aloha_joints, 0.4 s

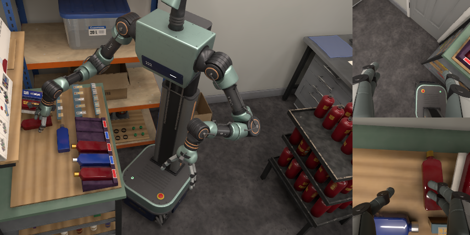R joints 4 30 96 14 -83 128, 504 -455 87, 29 -25 -92, -58 -81 4, 69, tips 0 -44 145, 12 42 146, -12 42 146. L joints -10 41 137 32 -92 119, 421 310 212, 43 0 -90, 0 -100 0, 126, tips 0 75 145, 12 -74 147, -12 -74 147. Torso joints 785. Base. Camera 1145 590 1331, -64 -30 -71, -53 84 13
[-0.181, 0.712, 2.388, 0.557, -1.613, 2.071, 1.00, 0.000, 0.075, 0.145, 0.012, -0.074, 0.147, -0.012, -0.074, 0.147, 0.067, 0.521, 1.678, 0.251, -1.440, 2.235, 0.54, 0.000, -0.044, 0.145, 0.012, 0.042, 0.146, -0.012, 0.042, 0.146, 0.785, 0.000, 0.000, 0.000]

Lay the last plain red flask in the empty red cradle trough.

[-0.180, 0.711, 2.388, 0.557, -1.614, 2.071, 1.00, 0.000, 0.075, 0.145, 0.012, -0.074, 0.147, -0.012, -0.074, 0.147, 0.071, 0.634, 1.611, 0.366, -1.378, 2.222, 0.55, 0.000, -0.044, 0.145, 0.012, 0.042, 0.146, -0.012, 0.042, 0.146, 0.785, 0.000, 0.000, 0.000]
